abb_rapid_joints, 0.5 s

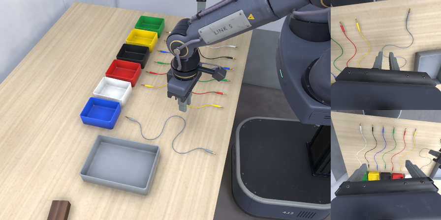R joints -25 37 17 82 -26 77 49, 445 17 238, 0 0 -100, 0 100 0, 110. L joints 11 32 8 100 -31 52 -3, 471 259 88, -1 0 -100, 35 94 0, 18. Torso joints 496. Camera 428 807 727, 11 -63 -77, -99 -13 -4
T_ROB_R: MoveAbsJ [-25.3,36.8,16.5,82.2,-25.8,77.2,48.9], vmax, fine, tool0;
T_ROB_R: g_MoveTo 110.0;
T_ROB_L: MoveAbsJ [10.5,31.9,8.1,99.8,-31.4,51.9,-3.5], vmax, fine, tool0;
T_ROB_L: g_MoveTo 17.6;
Set_torso [496.1];

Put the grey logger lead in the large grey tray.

T_ROB_L: MoveAbsJ [8.2,37.4,7.4,98.0,-33.6,48.9,-1.3], vmax, fine, tool0;
